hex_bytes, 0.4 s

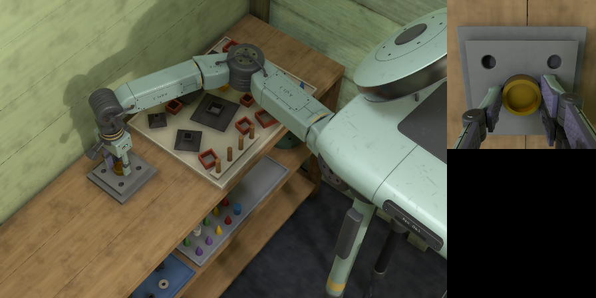R -293 1443 990, 0 100 0, -77 0 64, 39. Base. Camera 2247, -1 81 58, 100 1 0

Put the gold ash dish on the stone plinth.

8007FF82C800800800C1C800800800
